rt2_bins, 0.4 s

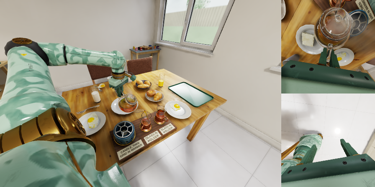R 358 -400 234, 1 1 -100, 12 -99 0, 78. L 374 496 219, -2 6 -100, -95 -31 0, 10. Base. Head 48 36. Camera 156 66 564, 54 60 -59, 74 -67 0

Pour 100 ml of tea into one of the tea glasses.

0 128 128 128 128 128 128 73 128 128 128 128 128 128 255 128 128 128 128 128
